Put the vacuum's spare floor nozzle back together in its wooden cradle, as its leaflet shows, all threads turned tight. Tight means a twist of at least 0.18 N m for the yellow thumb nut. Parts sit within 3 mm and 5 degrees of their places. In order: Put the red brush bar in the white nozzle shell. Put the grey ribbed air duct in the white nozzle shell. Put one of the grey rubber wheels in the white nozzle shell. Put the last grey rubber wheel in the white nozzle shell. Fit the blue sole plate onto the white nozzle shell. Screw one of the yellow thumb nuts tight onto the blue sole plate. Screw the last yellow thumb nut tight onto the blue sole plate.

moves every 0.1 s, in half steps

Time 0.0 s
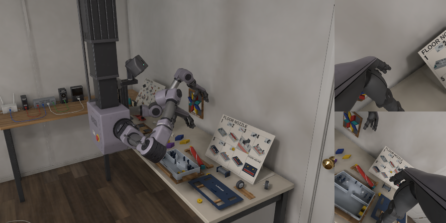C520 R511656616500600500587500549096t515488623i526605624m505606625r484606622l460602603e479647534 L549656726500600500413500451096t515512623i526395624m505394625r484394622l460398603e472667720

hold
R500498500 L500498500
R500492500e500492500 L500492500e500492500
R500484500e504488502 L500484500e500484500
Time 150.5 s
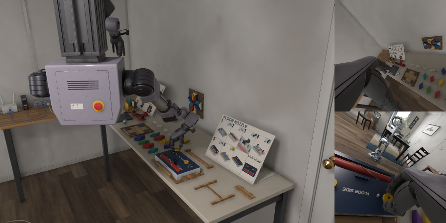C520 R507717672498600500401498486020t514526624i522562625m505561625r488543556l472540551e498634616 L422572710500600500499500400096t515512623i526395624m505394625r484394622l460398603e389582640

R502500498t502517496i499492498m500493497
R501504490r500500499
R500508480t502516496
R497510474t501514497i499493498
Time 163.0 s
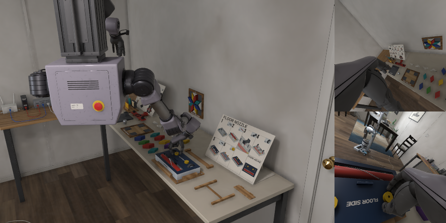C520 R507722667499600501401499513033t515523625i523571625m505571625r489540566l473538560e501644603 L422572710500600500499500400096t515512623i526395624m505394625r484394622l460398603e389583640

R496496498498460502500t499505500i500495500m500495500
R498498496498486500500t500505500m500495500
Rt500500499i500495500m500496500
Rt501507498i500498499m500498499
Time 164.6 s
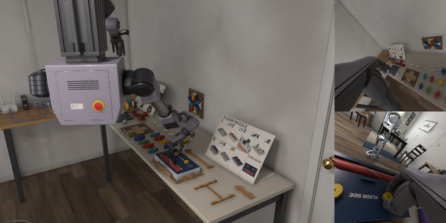C520 R506722667498600500400498500020t516529624i522565625m505563625r488541557l473539552e500643605 L422572710500600500499500400096t515512623i526395624m505394625r484394622l460398603e389582640

R498500500500596500500r500501499
R498500500502608502500t501518494i499491497m500492496r500501499l500501499
R498500502502614502500
R498500502502614502500
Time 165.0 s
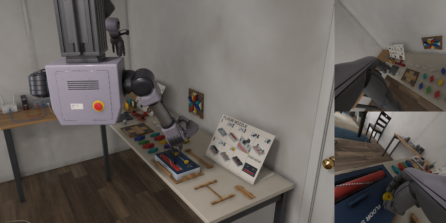C520 R506722667499600500419499559020t515529624i522564625m505564625r488542556l472540551e504653579 L422572710500600500499500400096t515512623i526395624m505394625r484394622l460398603e389582640

R498500504502616500500t502519494m500491497
R498500504502616500500t502523492i499490497m500490496
R498500504502616498500t503525492i499489497m500489496
R500500504502614498500
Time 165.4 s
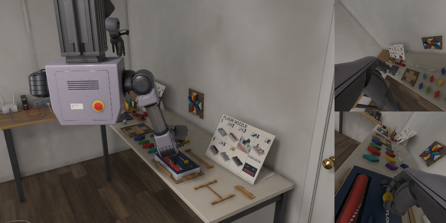C520 R506722667498600501489499599020t514529624i522564625m505563625r488543556l472540551e491660565 L422572710500600500499500400096t515512623i526395624m505394625r484394622l460398603e389582640

R500500504500616498500
R500500504500614498500t503523492i499490497m500490496
R501500506500614496500t503521493i499490497m500491496
R500500504498616496500t503519494i499491497
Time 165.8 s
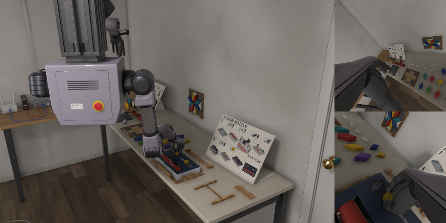C520 R506722668499600502573499568020t514529624i522564625m505563625r488543556l472540551e474662571 L422572710500600500499500400096t515512623i526395624m505394625r484394622l460398603e389582640

R502500504498616498500i499492497m500492497
R502500504498616498500t503518494
R502500502498616498500t503519494
R502498502496616498500t503521494m500491497
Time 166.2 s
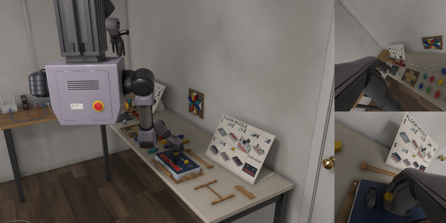C520 R506722668500600501600500503020t514528624i522564624m505563625r488543556l472540551e468657590 L422572710500600500499500400096t515512623i526395624m505394625r484394622l460398603e389583640

R502498502496616498500t503524492i499490497m500490496
R502498502496612500500t503522493i499491497m500491496
R502498500498584500500t502510498i500496499m500495499
R502496500498546500500t501499500i500501500m500499500
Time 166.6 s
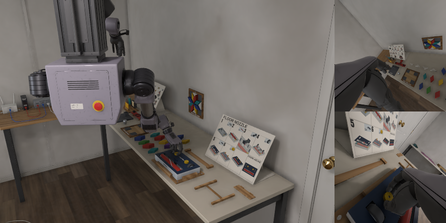C520 R507722668501600500571500430020t513529624i522564625m505564625r488543556l472540551e470643614 L422572710500600500499500400096t515512623i526395624m505394625r484394622l460398603e389583640

R500498498496516500500m500499500
Rt500499500m500500499
Rt500499500i500501500m500501500
Rt500498500i500502500m500502500
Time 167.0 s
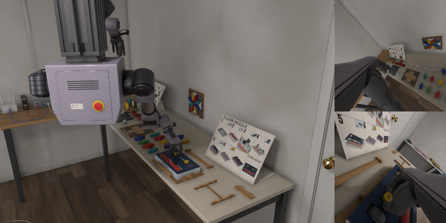C520 R507722668501600499562498422024t514526624i522566625m505565625r488543556l472540551e471640618 L422572710500600500499500400096t515512623i526395624m505394625r484394622l460398603e389582640

Rt500495500i501505500m500506500r500499502l500499501
Rt501496500i501506500r500499505l500499504
Ri500504501r500499505
R500500500500486500500t501500500i500501501m500501500r500499505l500499505
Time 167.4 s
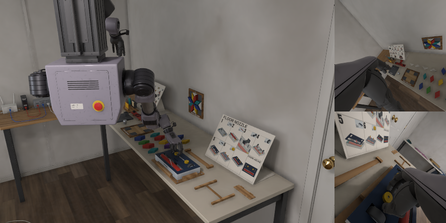C520 R507722668501600498562498422034t514522624i523571625m505571625r488542559l473539553e471640618 L422572710500600500499500400096t515512623i526395624m505394625r484394622l460398603e389582640

R498500502502446500500r500499505l500499504
R496502500502406500500i500499500r500499505l500499504
R496502498500386500500
R498500500500386498500
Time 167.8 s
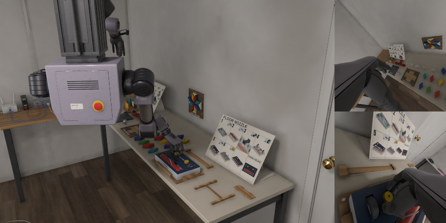C520 R506722668500600499594499467033t515522624i523571626m505571625r489540565l473538559e468653600 L422572710500600500499500400096t515512623i526395624m505394625r484394622l460398603e389582640

R498500500502384498500
R498502498502384500500
R500500498502384500500
R500498500502382500500
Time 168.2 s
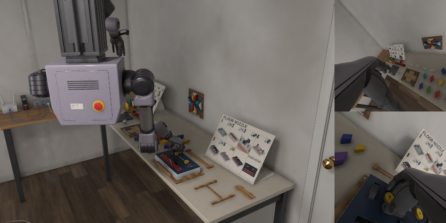C520 R506722669501600500588499547033t515522624i523571626m505571625r489540566l473538559e471661577 L422572710500600500499500400096t515512623i526395624m505394625r484394622l460398603e389582640

R498500498502386500500
R498498500502386502500
R500498500502386502500
R500498500502386502500
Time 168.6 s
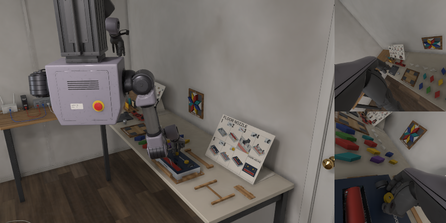C520 R506722668501600500535499594033t515522624i523571626m505571625r489540566l473538559e484662566 L422572710500600500499500400096t515512623i526395624m505394625r484394622l460398603e389582640

R500498498502386502500
R500498500502386502500
R502498500500384502500
R502498500500384504500
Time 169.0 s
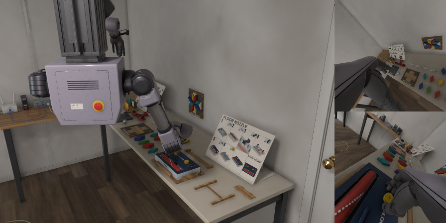C520 R506722668501600501455499589033t515522624i523571626m505570625r489540566l473538559e501656572 L422572710500600500499500400096t515512623i526395624m505394625r484394622l460398603e389582640

R500500500498386504500
R500500500498386502500m500502501
R500498502500394502500
R500498500498404502500t500501500i500498500m500499500
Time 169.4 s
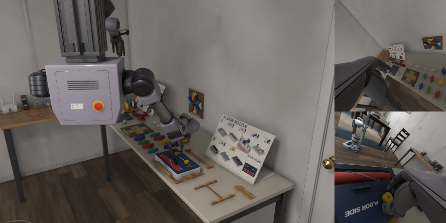C520 R506722668500600501404499528033t515523624i523571626m505571625r489540566l473538559e502647596 L422572710500600500499500400096t515512623i526395624m505394625r484394622l460398603e389583640

R498496498498432502500t500505500i499495500m500496500
R496496500498462502500i499494500m500495500
R498500496496486500500t500502500i499494500m500495500
Rt500499500m500495500
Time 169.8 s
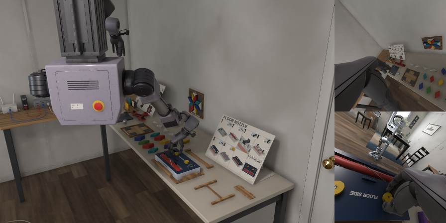C520 R506722668498600500401498487026t515525625i522565626m505566625r489540566l473538559e498639611 L422572710500600500499500400096t515512623i526395624m505394625r484394622l460398603e389582640

Rt501509498i500497499m500497499
Rt502523493i499491496m500493496r500500497l500500498
R500498500500502500500t504535487i499486494m500488494
R500500502500530500500t504534487i499484494m500488494r500500497l500500498
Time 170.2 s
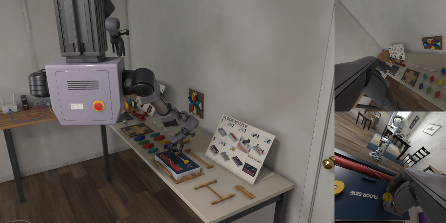C520 R506722667498600500401498487021t515527624i522563625m505563624r489540564l473538558e498639611 L422572710500600500499500400096t515512623i526395624m505394625r484394622l460398603e389582640

R500500502500566500500t505534485i499482493m500487494r500500497l500500498
R498500500502590500500t504532486l500500498
R496498502502602500500t504529488i499483494m500488495r500500497l500500498
R496498502502614502500t503527490i499485495m500490496r500501497l500500498
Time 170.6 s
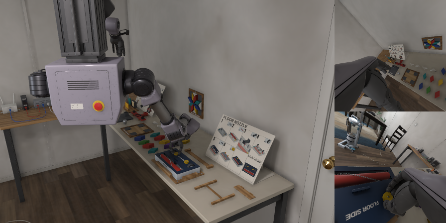C520 R506722667499600500406499534019t515529624i522564625m505563624r489540561l473538556e504650588 L422572710500600500499500400096t515512623i526395624m505394625r484394622l460398603e389582640

R496500502502614502500t503525491i499486495m500491496l500501498
R496500504502614502500t503523492i499487496m500492497r500501497l500501498
R496500504502614500500t503521493i499488496m500493497l500501498
R498500504502616500500t503520494i499489497m500494498r500501498l500501498
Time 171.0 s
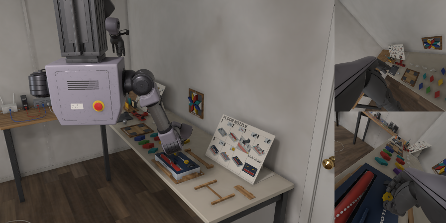C520 R506722668499600501471499596020t514528624i522563625m505563624r488541557l473539553e497658568 L422572710500600500499500400096t515512623i526395624m505394625r484394622l460398603e389582640

R499500506502616498500t503519494i499490497
R499500506500614498500r500501499l500501499
R499500506500612498500l500501499
R501498506500614498500
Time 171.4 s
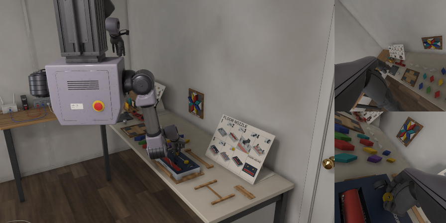C520 R506722668499600501550499586020t514528624i522563625m505563624r488543556l472540551e479662567 L422572710500600500499500400096t515512623i526395624m505394625r484394622l460398603e389582640

R501498506500616496500t504520494
R501500506498614496500
R501500506498616498500
R500498504498614498500
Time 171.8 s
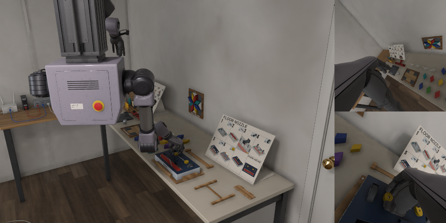C520 R506722668500600501598500522020t514528624i522563625m505563624r488543556l472540551e469660582 L422572710500600500499500400096t515512623i526395624m505394625r484394622l460398603e389582640

R500498504498618498500
R502498504496614498500t505521493i499489496m500492497
R502498504496616500500t505522493
R502498502498600500500t503513497i499493498m500495498
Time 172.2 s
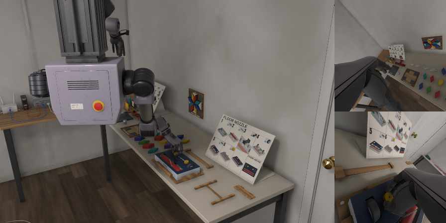C520 R507722668501600500582499442020t514529624i522563625m505564624r488543556l472541551e469648607 L422572710500600500499500400096t515512623i526395624m505394625r484394622l460398603e389583640

R500496500498560500500t500502500i500499500m500499500
R498496500496524500500t499499500i500501500m500499500
Rt500498500i500501500m500499500
R498498500498502502500i500501500m500500499
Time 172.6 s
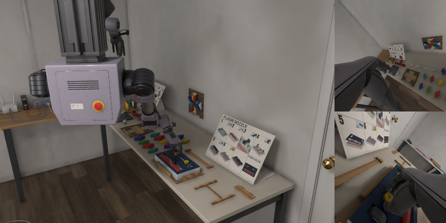C520 R507722668501600499563498422023t514527624i522565625m505566625r488543556l472540551e471640618 L422572710500600500499500400096t515512623i526395624m505394625r484394622l460398603e389582640

Rt500498500i500501500m500500499
R500500500500500500500t500496500i500504500m500503499
Rt500496500i501506500m500505500r500498504l500498503
Rt501497500m500506500r500499505l500499504
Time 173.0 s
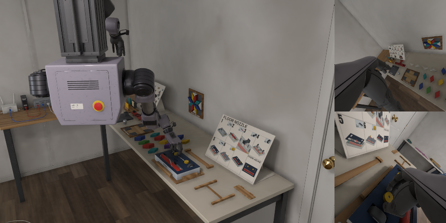C520 R507722668501600499562499422028t514525624i522567625m505568624r488543556l472540551e471640617 L422572710500600500499500400096t515512623i526395624m505394625r484394622l460398603e389582640

Rt501499500i500502500m500502501r500500506l500499504
R498500500500470500500r500499506l500499505
R496500500500428500500r500499505
R493502495500400500500l500499504
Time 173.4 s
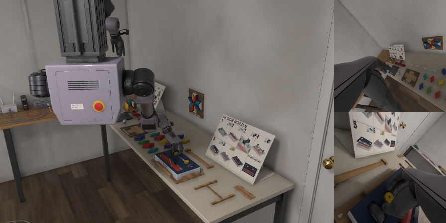C520 R506722669501600499579499439033t515523624i523571625m505571625r489540564l473538557e469647610 L422572710500600500499500400096t515512623i526395624m505394625r484394622l460398603e389582640

R496500496500392500500r500500502
R498500500502390498500
R498500500502388498500
R498500498502386500500
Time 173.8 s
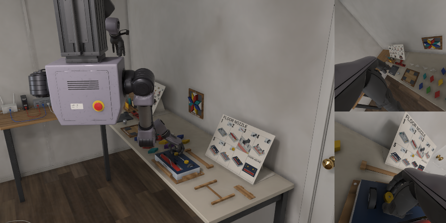C520 R506722668501600500600499501033t515523624i523571625m505571625r489540566l473538559e467659586 L422572710500600500499500400096t515512623i526395624m505394625r484394622l460398603e389582640

R500500498502386500500
R500500498502388500500
R500498498502388500500
R500498500502388500500
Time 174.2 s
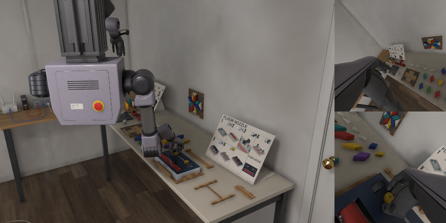C520 R505722668501600500561499579033t515523624i523571625m505571625r489540566l473538559e476662569 L422572710500600500499500400096t515512623i526395624m505394625r484394622l460398603e389582640

R500498500502388500500
R500498500502390502500
R500498498502390502500
R500498498502388502500
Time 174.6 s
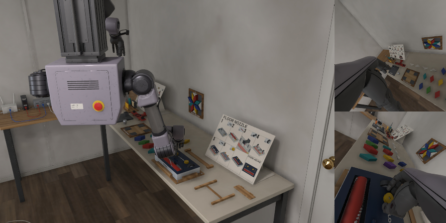C520 R505722668500600501487499599033t515523624i523571625m505571625r489540566l473538559e492660566 L422572710500600500499500400096t515512623i526395624m505394625r484394622l460398603e389582640

R500498500502386502500
R502498500500386502500
R500498500498388502500t500499500
R498498498498414504500t500503500i500497500m500498500
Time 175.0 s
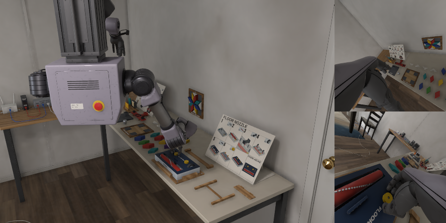C520 R506722667500600501420499560032t515523624i523571625m505569625r489540566l473538559e504653581 L422572710500600500499500400096t515512623i526395624m505394625r484394622l460398603e389583640

R498498500500452504500t500504500i500496500m500496500
R500500498500482502500i500496500m500496500
Rt500498500i500496500m500496500
Rt501500500i500501500m500501500
